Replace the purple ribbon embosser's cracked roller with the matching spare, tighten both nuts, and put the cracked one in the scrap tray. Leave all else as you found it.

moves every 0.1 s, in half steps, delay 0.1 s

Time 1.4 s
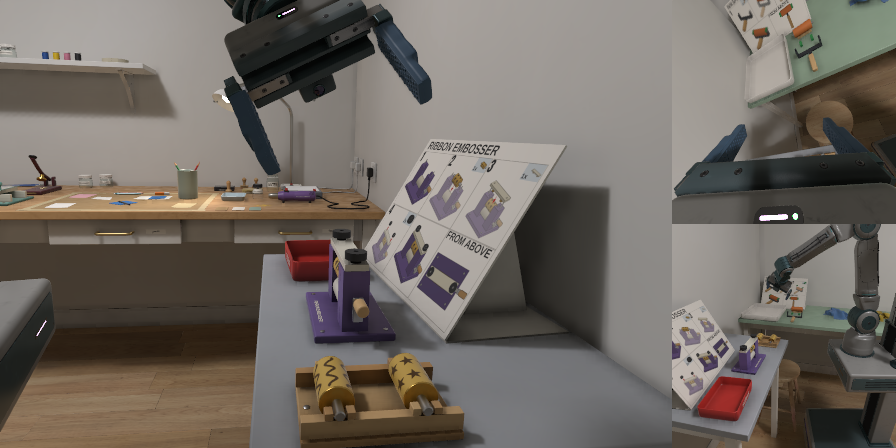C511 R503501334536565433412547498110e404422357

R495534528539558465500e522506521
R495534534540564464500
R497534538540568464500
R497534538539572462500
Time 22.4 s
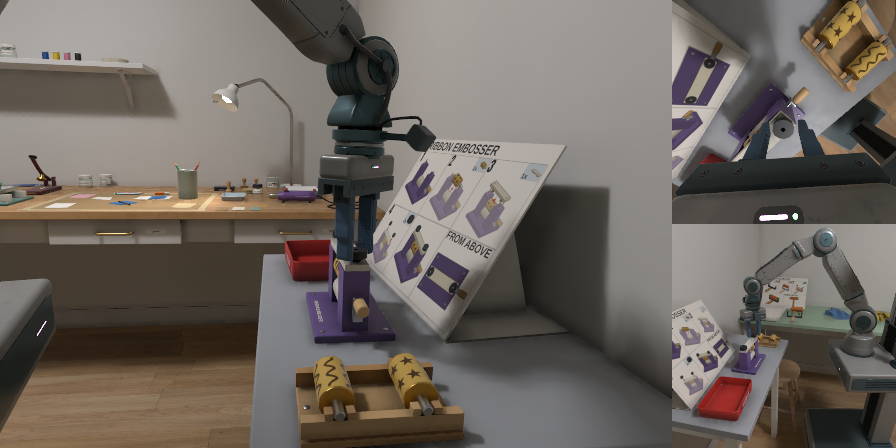C511 R508540397500600500444500417039e443438356

R500500500499616499500
R500500500500616500500
R500500500500614500500
R501500499500614500500
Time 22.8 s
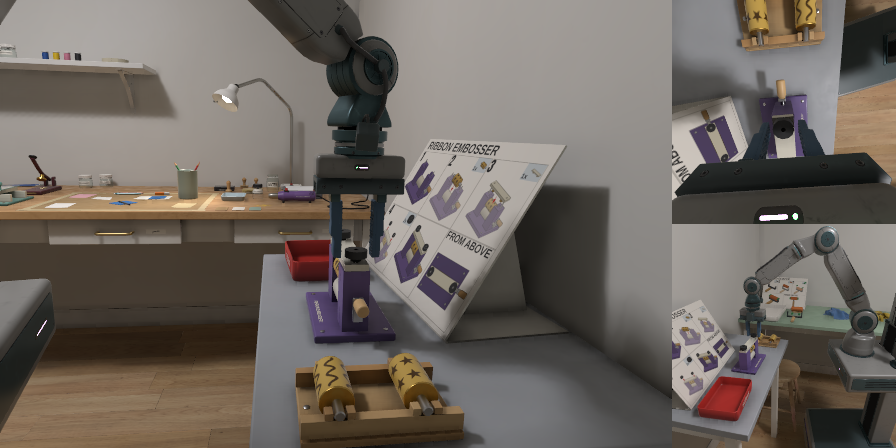C511 R508541397500600500400500497039e441437362

R500500500500614500500
R500500500500616500500
R500500500499616499500
R500500500499614499500
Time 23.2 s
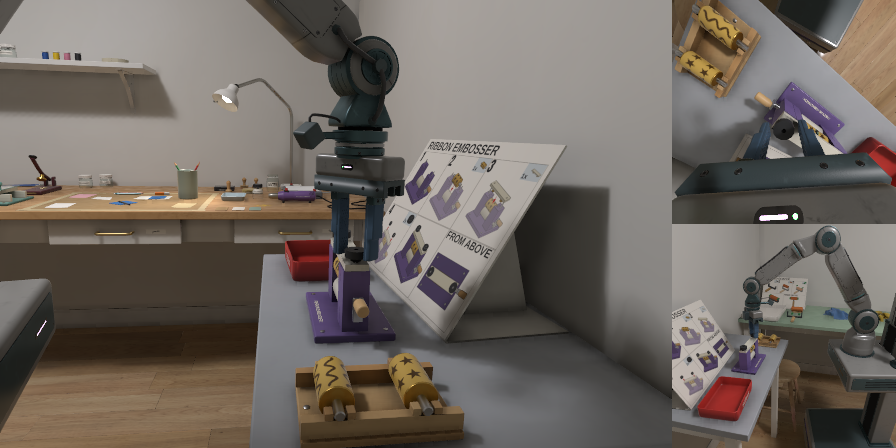C511 R508541397500600500423500564039e439436367

R500500500500614500500
R500500500500616500500
R500500500500616500500
R500500500499614499500
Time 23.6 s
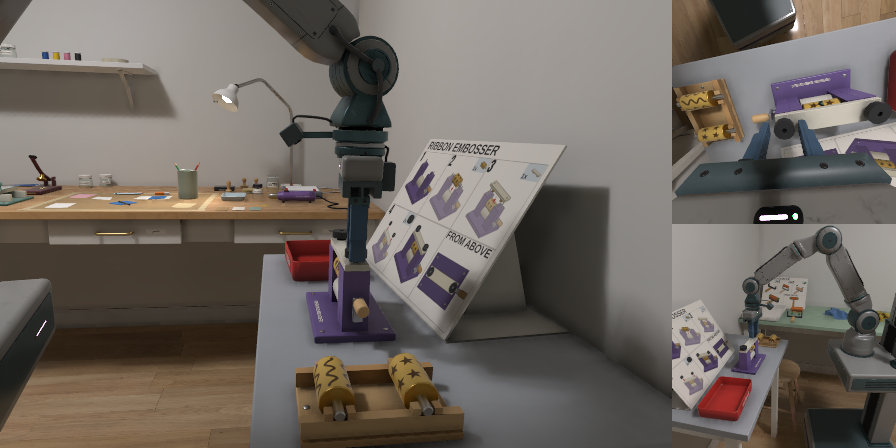C511 R508541397500600500507500600039e437436373

R500500500499614499500
R500500500500614500500
R500500500501614499500
R501500499500614500500
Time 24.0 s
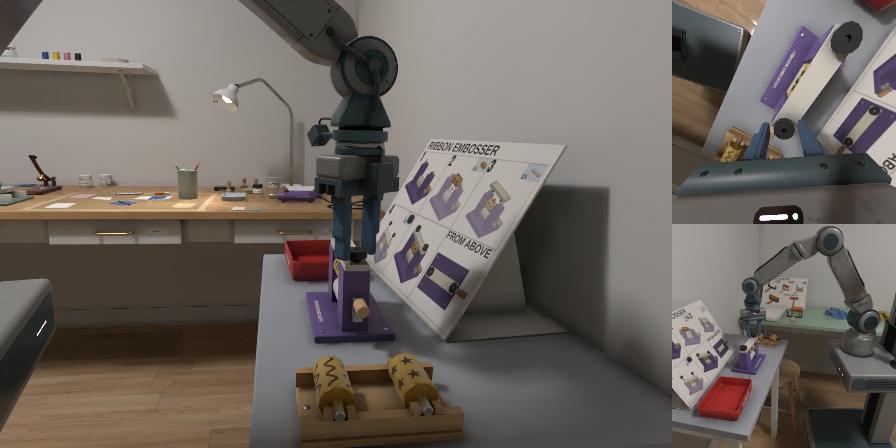C511 R508541397500600500571500570039e435437378

R500500500500616500500
R500500500499616499500
R499500499499614499500
R500500500500606500500
